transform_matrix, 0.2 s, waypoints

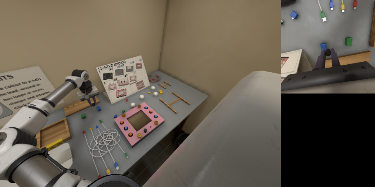R 810 -79 83, 1 1 -100, 0 100 1, 18. Base. Head -38 40. Camera 237 -52 576, 60 -47 -65, -62 -79 0
matrix: -1.000 -0.003 0.015 0.810 -0.003 1.000 0.006 -0.079 -0.015 0.006 -1.000 0.083; gripper: 0.018
base: 0.000 0.000 0.000
head: -0.665 0.706

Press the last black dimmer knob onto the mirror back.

matrix: -1.000 -0.009 0.004 0.659 -0.009 1.000 0.008 -0.170 -0.004 0.008 -1.000 0.083; gripper: 0.010
